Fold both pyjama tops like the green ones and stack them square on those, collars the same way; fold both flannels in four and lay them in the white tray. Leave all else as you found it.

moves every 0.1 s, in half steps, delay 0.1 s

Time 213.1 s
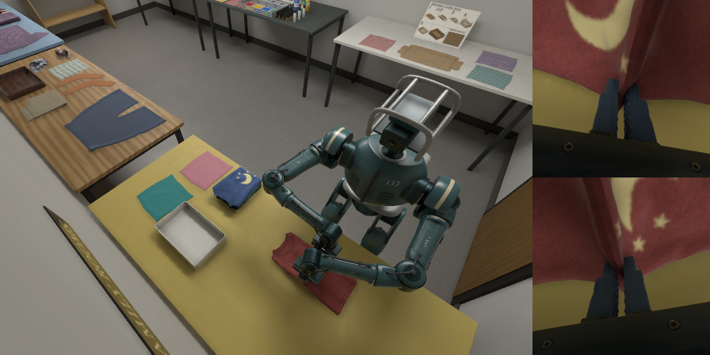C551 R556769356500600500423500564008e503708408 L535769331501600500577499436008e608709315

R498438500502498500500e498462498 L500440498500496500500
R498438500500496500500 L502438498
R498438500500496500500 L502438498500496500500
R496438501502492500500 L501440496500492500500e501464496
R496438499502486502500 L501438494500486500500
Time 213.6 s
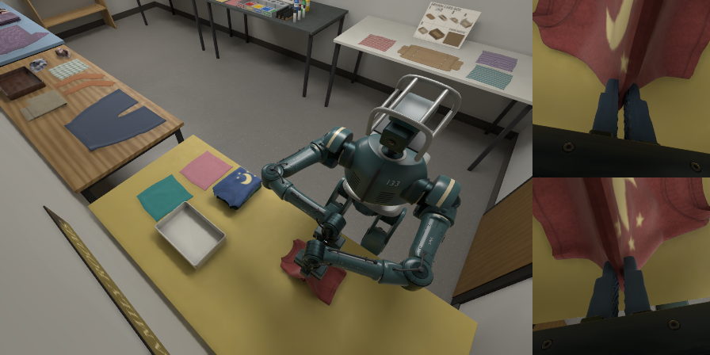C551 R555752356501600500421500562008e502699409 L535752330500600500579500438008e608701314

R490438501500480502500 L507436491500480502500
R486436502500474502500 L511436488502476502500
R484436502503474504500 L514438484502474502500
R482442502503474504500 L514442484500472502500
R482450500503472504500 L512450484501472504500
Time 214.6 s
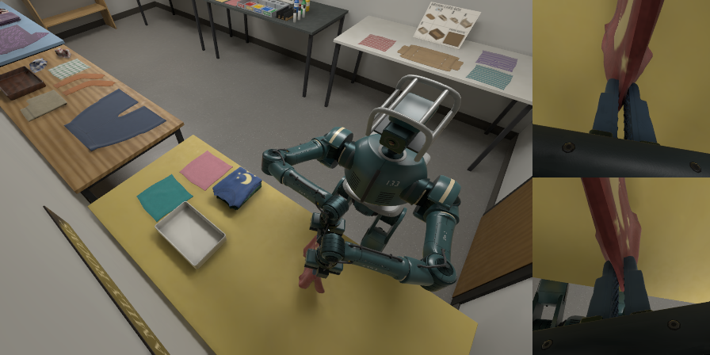C551 R546724355493600502402493520008e502680411 L539724322493600501598507480008e615686310

R471478480501472508500e508468503 L503478477501472506500
R471478480501474508500e508474501 L501480478501474506500
R471482478501474506500 L501482478499474506500
R469484478499472506500 L501484480499472506500
R471486478499472506500 L502486482499472506500
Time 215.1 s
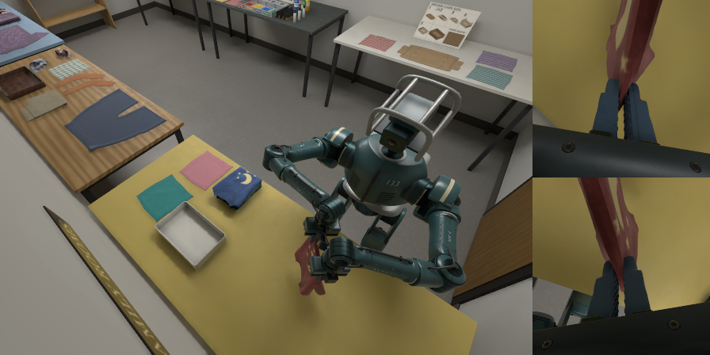C551 R538719349487599500401487494008e504675411 L540719316488599499599512506008e619684309

R471486478497474508500 L502486482499474506500
R470488476497474508500 L500488482499474508500
R470488476497472506500 L500490482497472508500
R470490474499472506500 L500490482497472506500
R468492472499474506500 L500490484499474504500
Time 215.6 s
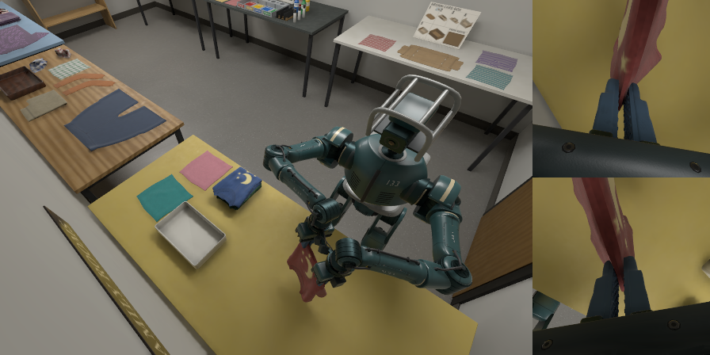C551 R530715343482598494407481469008e505674411 L540715311482598493593519531008e622682308

R468492470497474506500 L498492484499474506500
R470492470497472506500 L496492482497472506500
R470494470495472507500 L494492483495472507500
R469494468495474509500e502496500 L494494483495474507500
R467494466493474509500e502496500 L494496483495474507500
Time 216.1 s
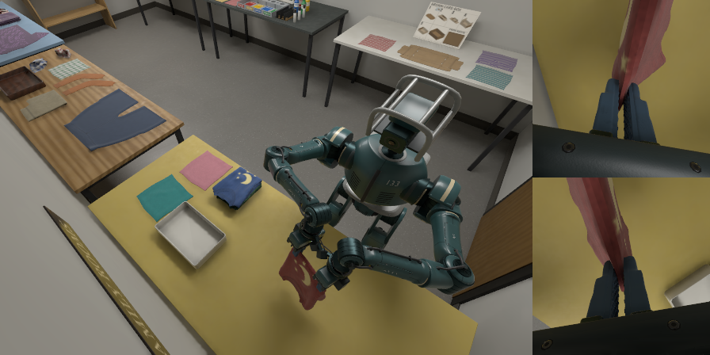C551 R521713335478597486419474447008e505675410 L539713307479597486581525553007e622681308

R469494464493474507500 L494496483493474507500
R467498464493474507500 L492496483493474507500
R469498464493474507500 L492498485495476507500e499488504
R476498471495480507500 L492498487495480507500e499488504
R483498478497486505500 L495498491497484505500e496496503
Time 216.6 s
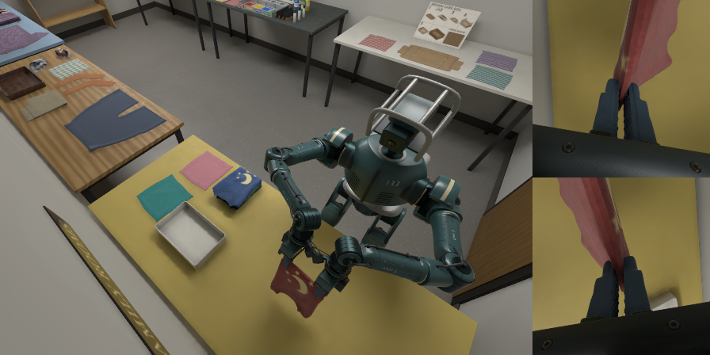C551 R513712325476594476436466431008e505676409 L537712302477594476565533568007e622679308

R490498489498492502500
hold
L500500500
hold
R500500500
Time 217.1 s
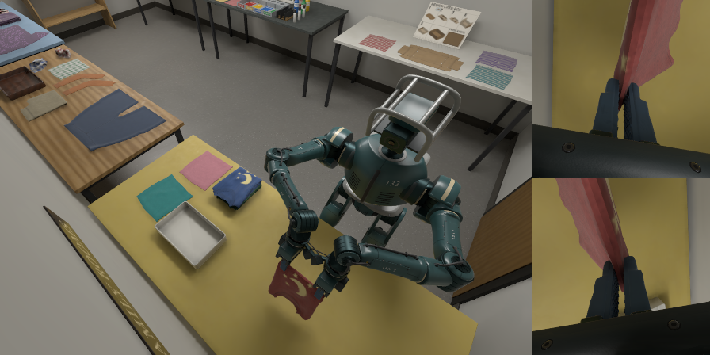C551 R511712323476593474440464429008e506676409 L536712301477594474561535571007e621679309

hold
hold
hold
hold
hold
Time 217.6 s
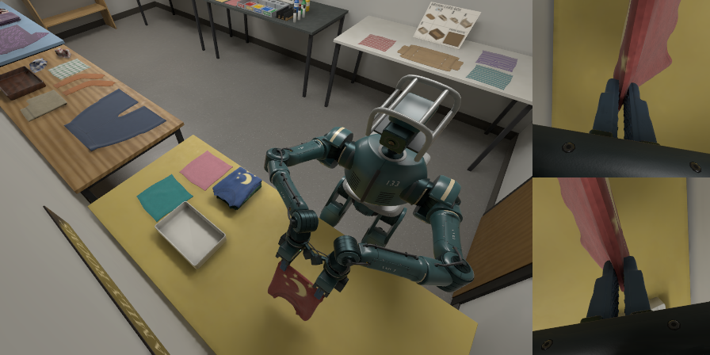C551 R511712323476593474439464429008e506676409 L536712301477594474561535571007e621679309

hold
hold
hold
hold
hold
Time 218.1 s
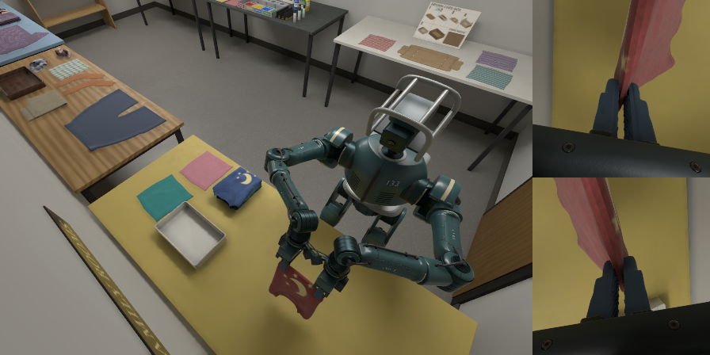C551 R511712323476593474439464429008e506676409 L536712301477594474561535571007e621679309

B499498500
B499495500
B498493500
B498490500
B497488500
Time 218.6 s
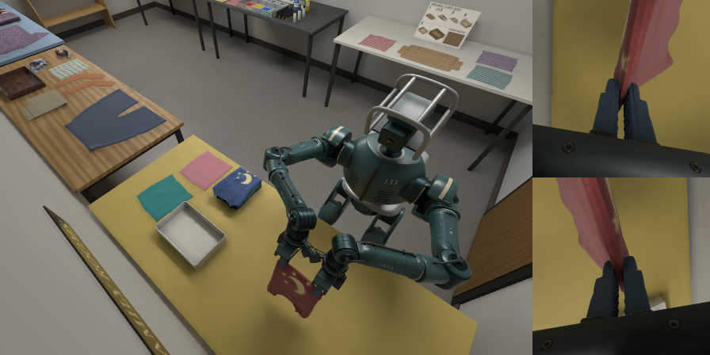C551 R510712325476593474439465429008e505676410 L535712303477594474561535571007e620679310

B497485500
B496483500
B496481500
B495479500
B495477501
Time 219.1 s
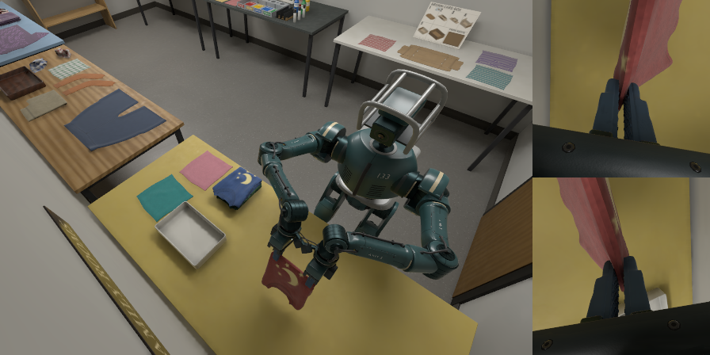C551 R504712332476593474439464429008e500676417 L530712311477594474561535571007e615679317

B494475501
B494473500
B493471500
B493469500
B493468500
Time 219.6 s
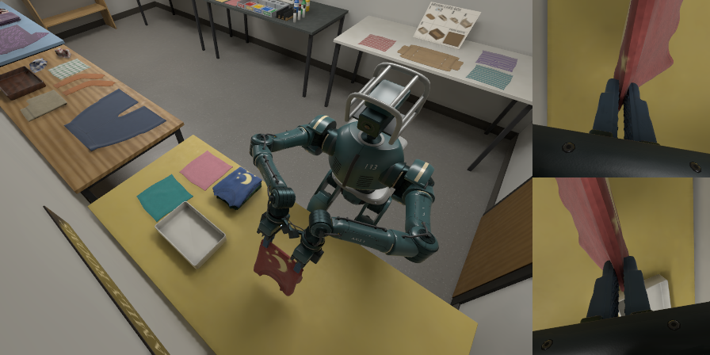C551 R495712344476593474440464429008e491676428 L521712322477594474561535571007e607679329

B492466500
B492465500
B492464500
B492463501
B491462501
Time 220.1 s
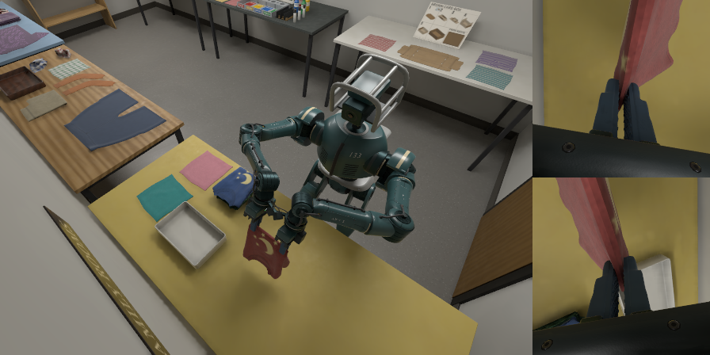C551 R484712359476593474440464429008e480676443 L509712338477594474561535571007e595679344

B491461500
B491460500
B491460500
B491460500
B490460500
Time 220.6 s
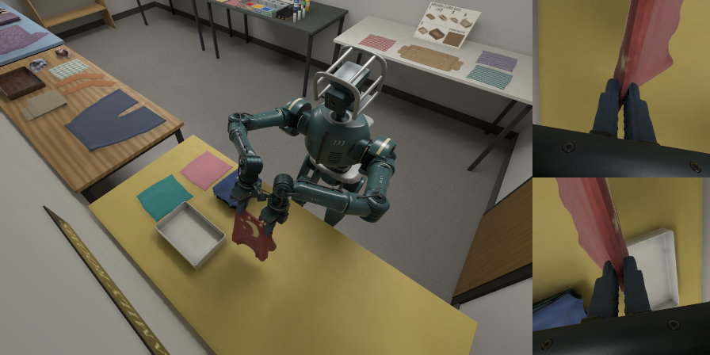C551 R471712377476593473440464429008e466676461 L496712356477594474561535571007e582679361

B490460501
B491460501
B491460500
B491461500
B491462500
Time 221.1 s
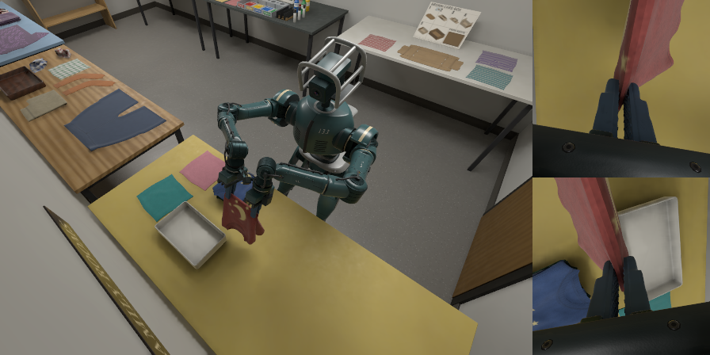C551 R457712395476593473440465428008e453676479 L483712373477594474561535572007e569679379

B492463500
B492463500
B492464501
B492466501
B492467500
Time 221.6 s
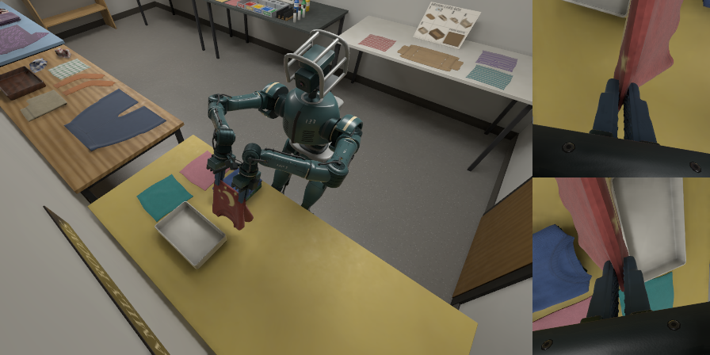C551 R445712411476593473440464428008e440676495 L471712390477594473560535572007e557679396

B493468500
B493470500
B494472500
B494474500
B494476500
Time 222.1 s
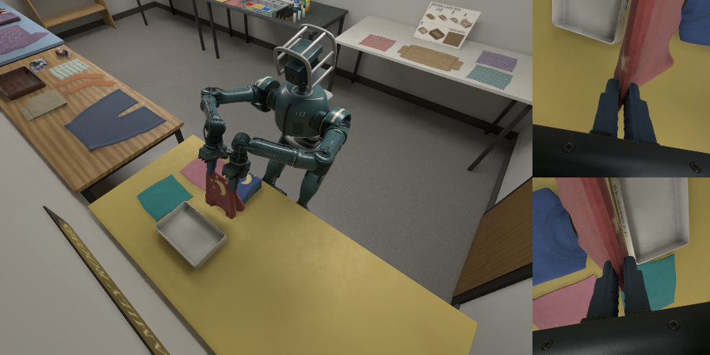C551 R435712425476593473440464428008e430676509 L461712403477594473560535572007e546679410

B495478500
B496480501
B496482501
B496484500
B497486500
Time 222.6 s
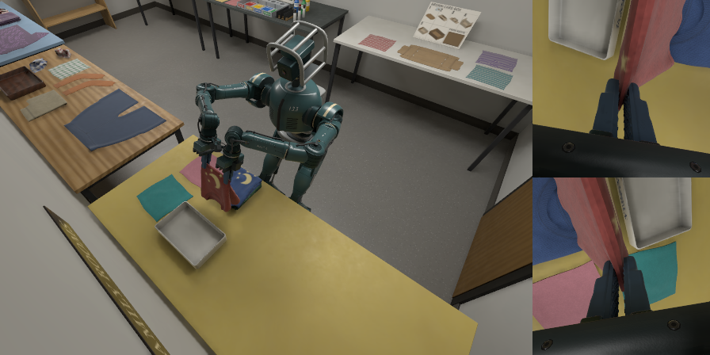C551 R428712433477593473440465428008e423676518 L454712412477594473560535572007e539679419

B497489500
B498492500
B499494500
hold
hold
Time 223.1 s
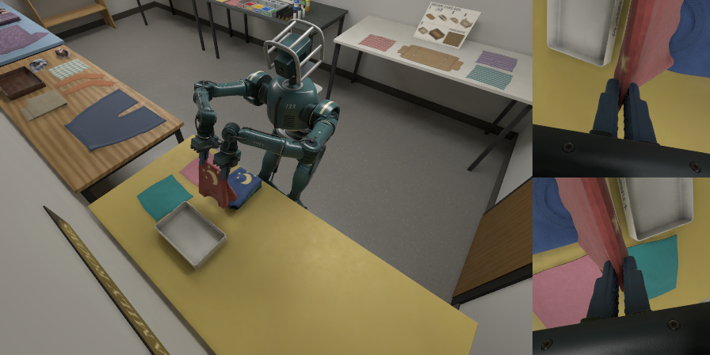C551 R425712437476593473440464428008e419676523 L451712416477594473560535572007e536679424

hold
hold
hold
hold
R497506494 L497506494
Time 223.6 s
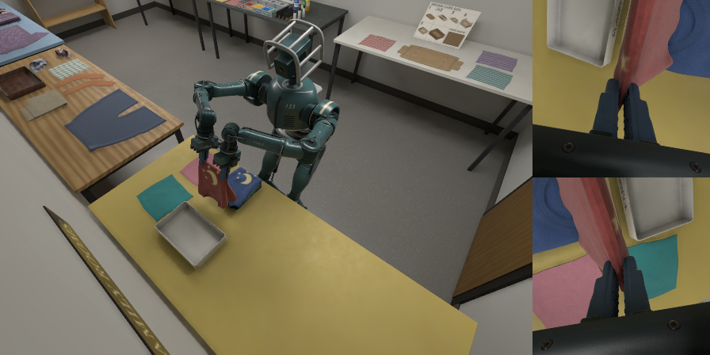C551 R425712437476593473440464428008e419676523 L451712416477594473560535572007e536679424

R492514489498498500500 L492514489498498502500
R490526487496498501500 L492524489496498503500
R492530489496498503500 L495530493496498503500
R502532500496498503500 L502532500496498503500
R510532511496500503500 L510532511496500503500
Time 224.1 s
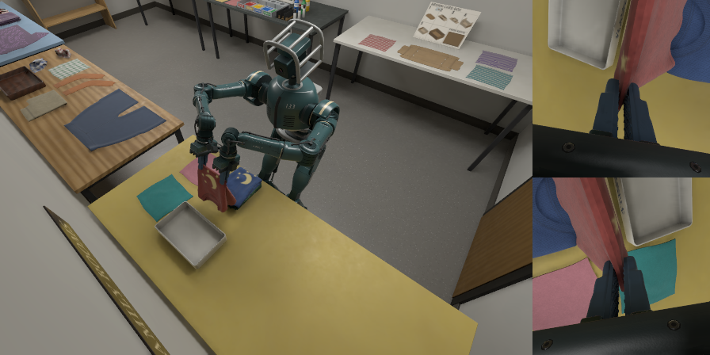C551 R424718435476593471441462428008e419679522 L450718414476593471559537572007e536681424

R513532518496500503500 L515532518496500503500
R515530522496500503500 L517532522496500503500
R517532522496500503500 L517530522496500503500
R517530520497500505500 L517528522496500503500
R517526522497500505500 L517528522496500503500
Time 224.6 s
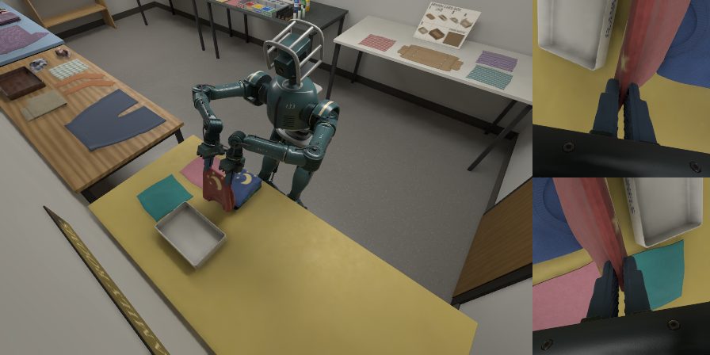C551 R428726440474591468442458430008e415683527 L454726419474591468558542570007e540686421

R517526522 L517528522497500505500
R515526522496500503500e492504513 L517526522497500505500
R517526524497500505500 L519526524496500503500
R519524524497500505500 L519526524496500503500e510504497
R518526526496500503500 L519524524496500503500
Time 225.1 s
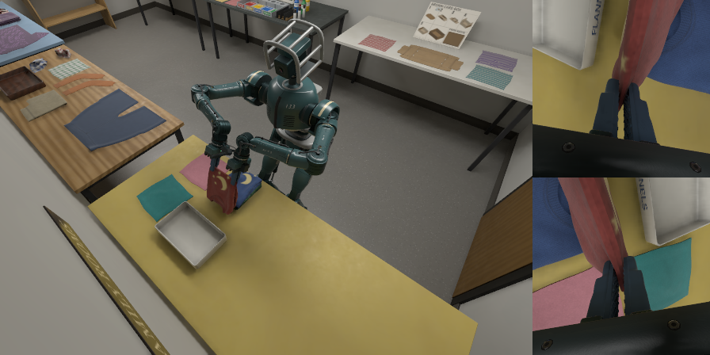C551 R433733446471589464444454431008e412685531 L459734425471589464556546569007e544689419

R517524524496500503500 L519522524496500503500
R519524524496500503500 L520524526496498503500
R520526526496500503500 L520524526496498503500
R518526526497500505500 L520524526496500503500
R519524524497500505500 L519526524496500503500
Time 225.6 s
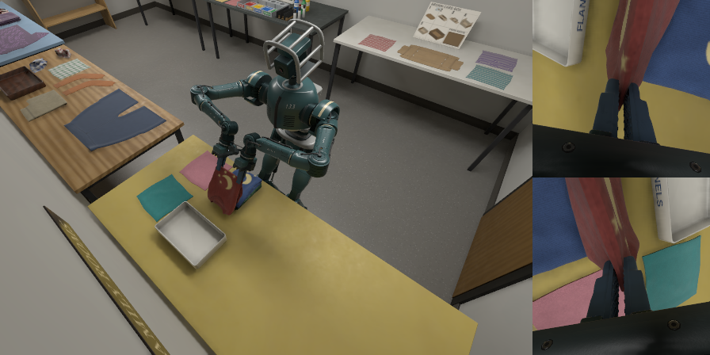C551 R438740453469587461445450433008e410688534 L464740432469587461555550567007e547691418

R519524524496500503500 L519526524497500505500
R517526524496500503500 L519524524
R517526524497500505500 L520524526496500503500
R519524524497500505500 L519524524496500503500
R519524524496500503500 L519524524496500503500
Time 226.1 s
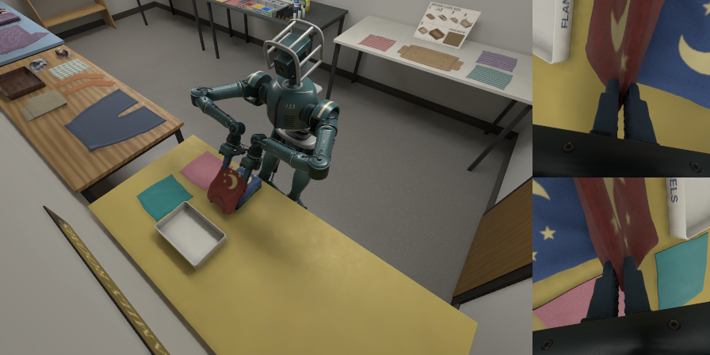C551 R443747460466584458447446435008e409692535 L469747439466584458553554565007e548695417

R517526524496500503500 L519526524496500503500
R517526524496500503500e502508498 L518526526496500503500e494510499
R519526524497500505500 L517524524496500503500e492508501
R519524524 L519524524496500503500
R520526526498500502500 L519524524496500503500
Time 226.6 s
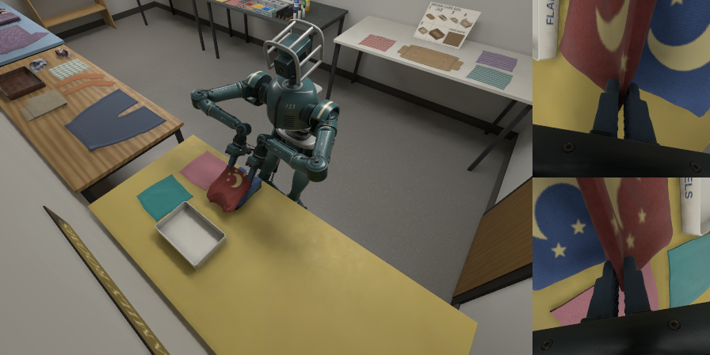C551 R449754466463581455449442437008e409695535 L474754445464582455552558563007e547698417

R517524524496500503500 L520524526496500503500
R519524524496500503500 L520524526496500503500
R520524526498500502500 L520524526498500502500
R520524526498500502500 L520522526
R520522526498500502500 L520522526498500500500
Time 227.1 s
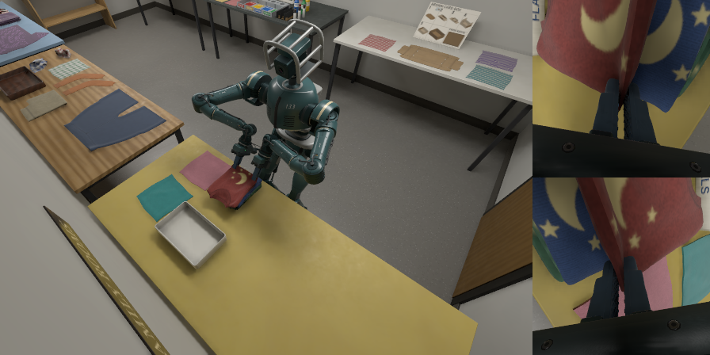C551 R454760473462580453450440438008e410700533 L480760452462580453550561562007e545703418

R517518520 L517518520
R510512515 L512512515
R505506507 L507506507500500502500
L502502502
hold
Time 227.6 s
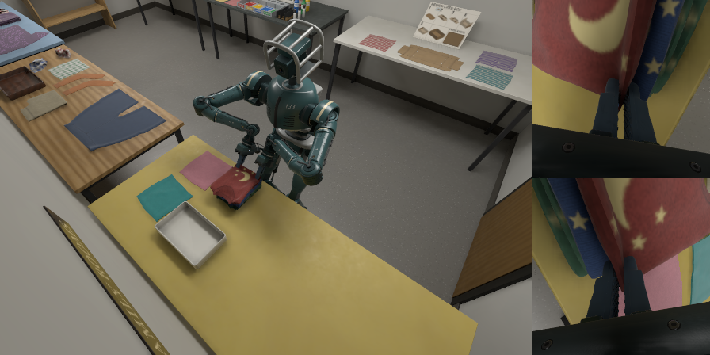C551 R457764477462579452450439439008e411703532 L483764456461579452550562561007e543707419

R500500500 L500500500
hold
R502500502500502500500 L500500500500500498500
R504502501 L502502500
R504502501500502500500 L502502498502502498500
hold
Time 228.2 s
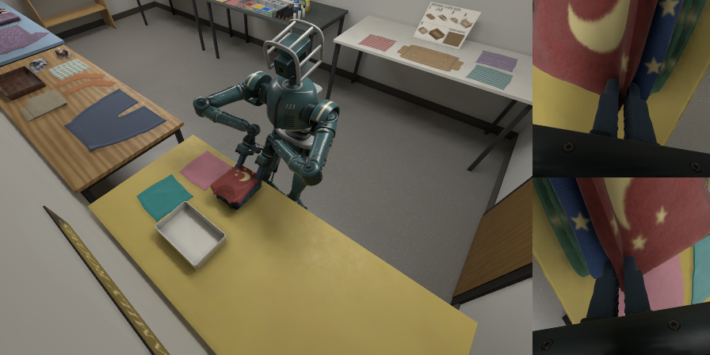C551 R458764477461579453449439439008e411704531 L483764456461579453550561561007e542707419

R504502501502502500500 L502500498
R504502501 L502502500502502500500
hold
hold
hold
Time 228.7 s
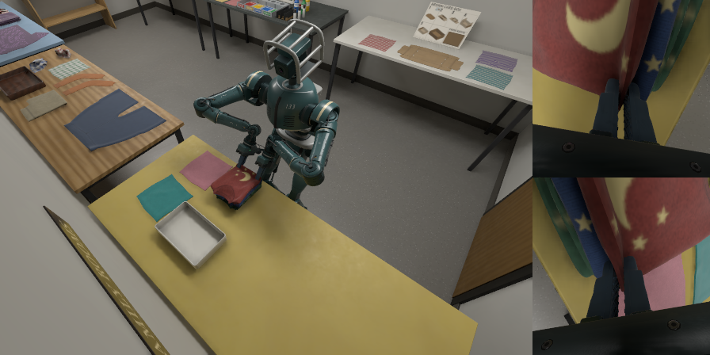C551 R458764477461580454449439439008e412704530 L483764456461580454552560561007e544707419

hold
R500500500500500500518 L500500500500500500518
hold
hold
hold
hold
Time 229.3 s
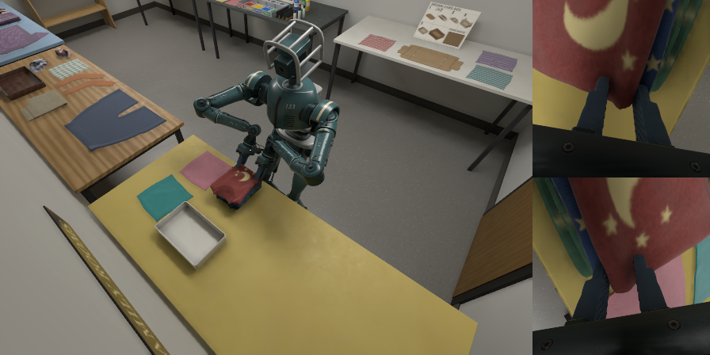C551 R458764477461580454449439439026e412704530 L483764456461580454552560561025e544707419

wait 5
R507490507504500497500 L505492507502500498500
R512480515507502493500 L510480515505500493500
R512472515511502490500 L512470516511500490500
R508466511515500488506 L512466511515500488506e508470497
R503464506518500485500 L506466501518500485500
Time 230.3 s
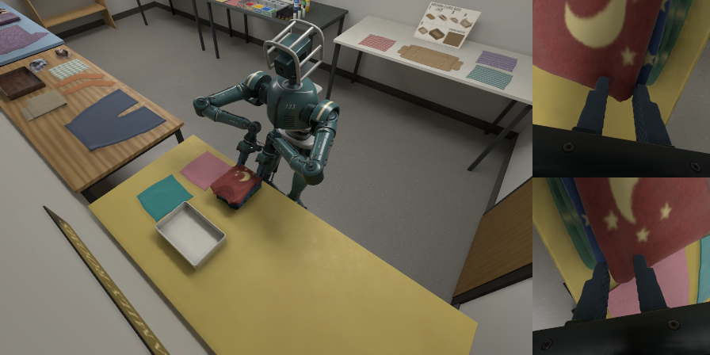C551 R460761480464583458446445437026e411702530 L485760458465583458554555563025e544705418

R496466503520500483507 L501466496518500483509
R492468499518500483500e489472524 L501468494518500483500e508484497
R490470499518500483500 L499470494518500485503e515484494
R486470500516500484500 L501472490518500485500
R482472500514500486504 L500474486516500488500
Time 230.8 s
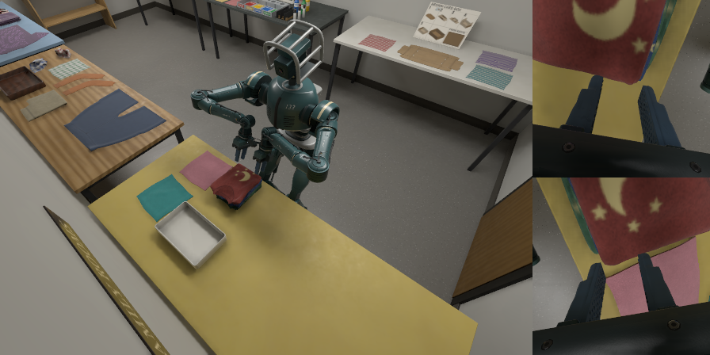C551 R459752480477594473439465429035e409695536 L486751458477593473561536571037e548698417

R474476503513500488500 L501476480513500488500
R466476503513498490500 L502476471511500490504
R458476504513500490500 L503478465511500490500
R452478504511500490504 L505478461511500490500
R446480505511500490500 L506480455511500490500
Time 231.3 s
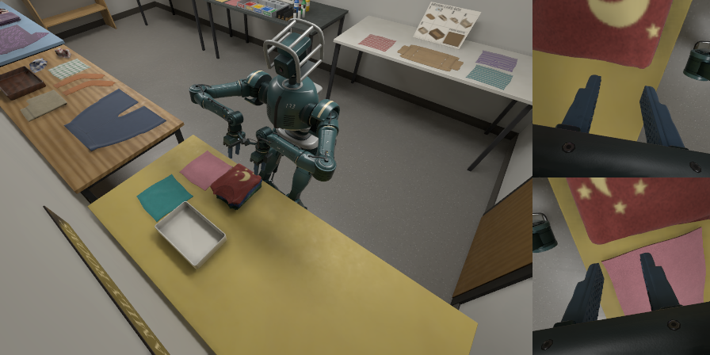C551 R451744481488598485436481426039e406692543 L486745451487598485564520575041e554695416

R445482508511500490500 L506482453511500490500
R450484507509500493500 L505486459509500491500
R462490505507500495500 L504490469507500493503
R480496503 L502494484
hold
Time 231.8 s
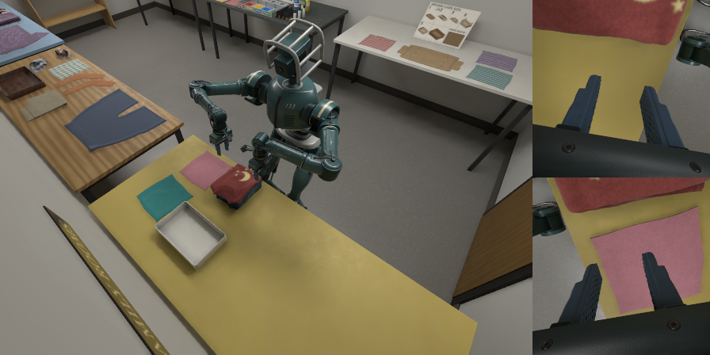C551 R438740483495600494435493424043e404692551 L487740441496600494565507576044e559694415

hold
hold
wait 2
B501499500
B502496500
B504491500
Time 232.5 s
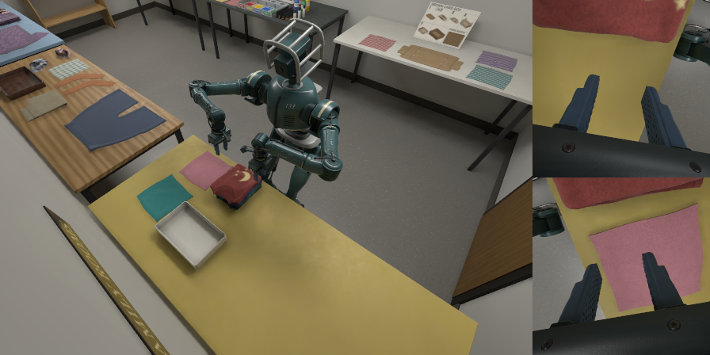C551 R437740483495600495435493424043e404692551 L487740440496600494565507576044e559694415

R498500500 B506486500
B509482500
B511478500
B513474500
B514471500
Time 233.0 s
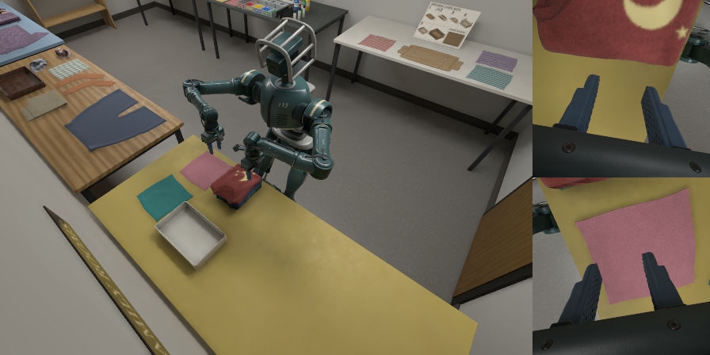C551 R426740485495600495435493424043e392692554 L476740443496600495565507576044e547694418

B515468501
B517466501
B518464500
B518463500
B518463500
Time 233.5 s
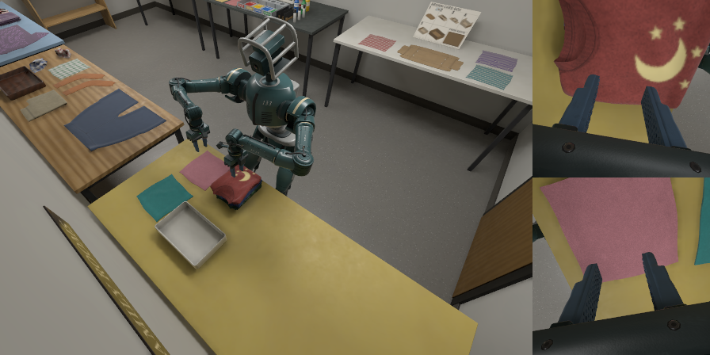C551 R407740490495600495435493424043e376692558 L458740447496600495565507576044e531694422

B518463500
B517464500
B517465501
B516467501
B515469500
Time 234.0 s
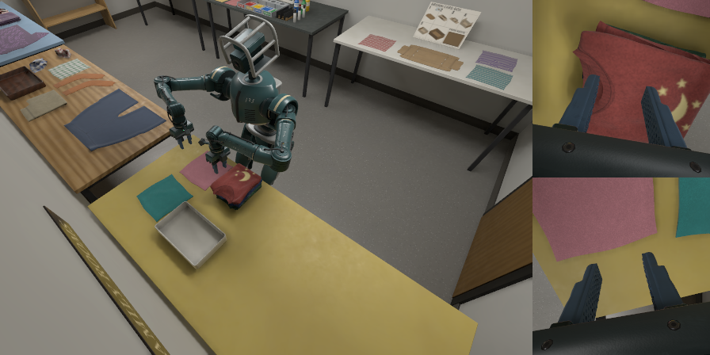C551 R386740495495600494435493424043e355692563 L437740453496600494565507576044e510694427

B513472500
B512475500
B510479500
B508484500
B506489500
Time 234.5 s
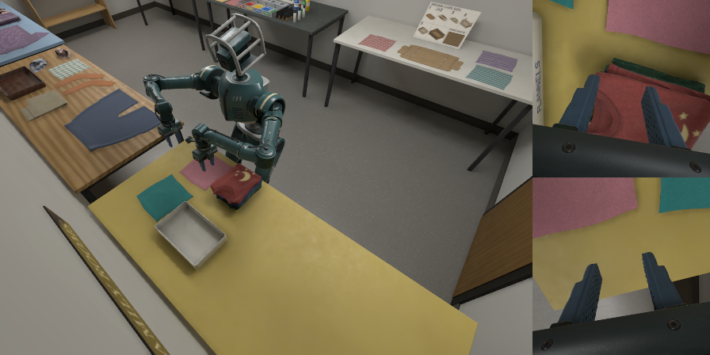C551 R371740499495600495435493424043e339692567 L422740456496600494565507576044e494694431

B503493500
hold
hold
hold
hold
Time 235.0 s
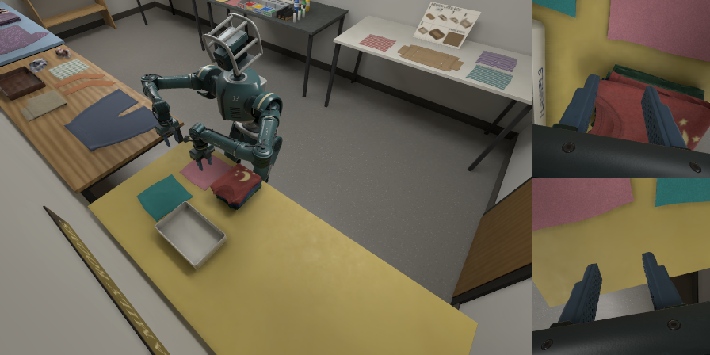C551 R369740500495600495435493424043e336692568 L419740457496600494565507576044e491694432

hold
hold
R502502500 L500502502
R512512502 L500512514
R525526507502498498503 L500526530502500498500
R538544511504498497500 L502542544504498497500
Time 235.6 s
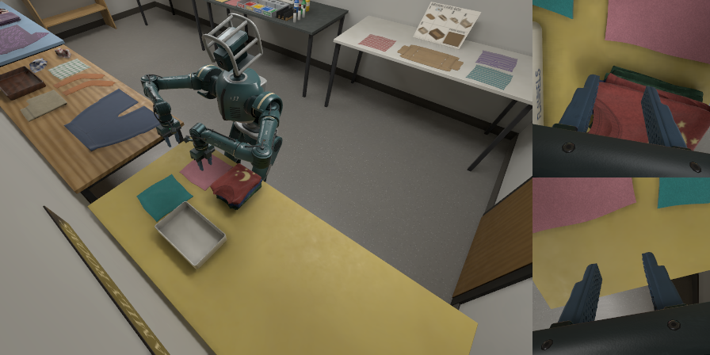C551 R371742500496600495435493424043e336692568 L419742459496600494565507576044e490695432

R546556512506498497500 L503556554506498497500
R548564510505498495500 L507564552506498497500
R544568508505498495500 L506566544506498497500
R535570507 L507570533504498497500
R531570506502498498500 L507572525504498497500
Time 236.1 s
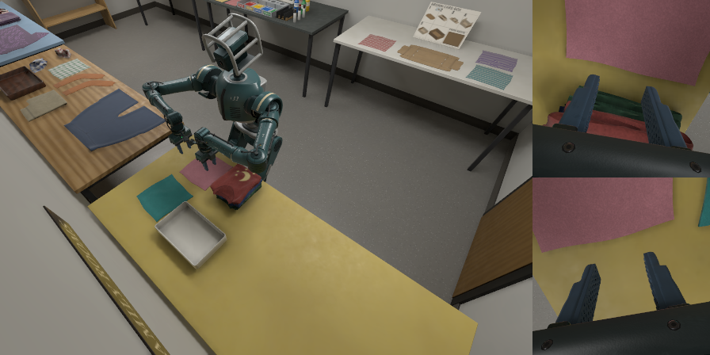C551 R383758503499600499437499422046e337700563 L421758472499600499563501577044e486703433

R525574503e508532485 L511574519
R520576501 L510574515
R514562500 L509562509
R510546501 L506546503
R504524499 L504524499
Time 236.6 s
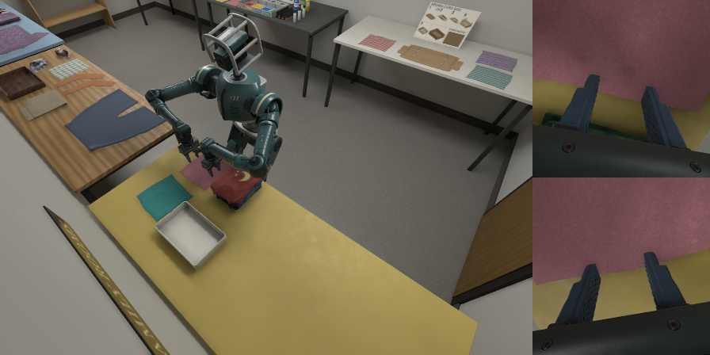C551 R388776503500600500438500422046e339709559 L423776476500600500563500578044e485713435

hold
hold
R500506500 L500506500e500496498
R500514500 L500514500
R500518500 L500518498
R498516500 L500516498
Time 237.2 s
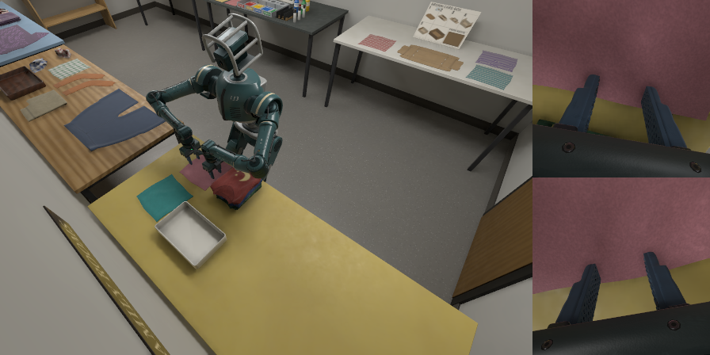C551 R389780503500600500437500422046e339712559 L424780476500600500563500578044e486714435

R500510500 L500510500
R500504500
hold
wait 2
R500504500 L500504500
R500506500
